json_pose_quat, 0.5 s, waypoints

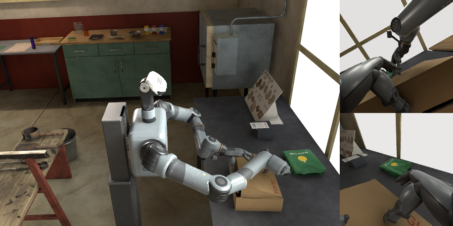R 684 3 122, -25 54 -80, 94 33 -7, 94, tips 18 -5 123, 29 104 124, 6 107 125, -18 107 121. L 527 -2 149, 45 -20 -87, -89 -1 -46, 96, tips 17 12 121, 29 -105 124, 6 -107 124, -18 -107 121. Base. Camera 191 -1305 1210, -3 87 -48, 100 1 -4
{"right": {"position": [0.684, 0.003, 0.122], "rotation": [0.272, -0.557, -0.770, -0.153], "gripper": 0.094, "thumb": [0.018, -0.005, 0.123], "index": [0.029, 0.104, 0.124], "middle": [0.006, 0.107, 0.125], "ring": [-0.018, 0.107, 0.121]}, "left": {"position": [0.527, -0.002, 0.149], "rotation": [0.098, -0.670, 0.698, -0.234], "gripper": 0.096, "thumb": [0.017, 0.012, 0.121], "index": [0.029, -0.105, 0.124], "middle": [0.006, -0.107, 0.124], "ring": [-0.018, -0.107, 0.121]}, "base": [0.000, 0.000, 0.000]}

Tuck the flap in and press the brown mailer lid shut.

{"right": {"position": [0.684, 0.004, 0.119], "rotation": [0.273, -0.559, -0.768, -0.153], "gripper": 0.096, "thumb": [0.016, -0.007, 0.122], "index": [0.029, 0.106, 0.124], "middle": [0.006, 0.107, 0.124]}, "left": {"position": [0.533, -0.003, 0.151], "rotation": [0.102, -0.670, 0.695, -0.239], "gripper": 0.087, "thumb": [0.017, 0.007, 0.122], "index": [0.029, -0.106, 0.123], "middle": [0.006, -0.108, 0.124], "ring": [-0.018, -0.106, 0.122]}, "base": [0.000, 0.000, 0.001]}
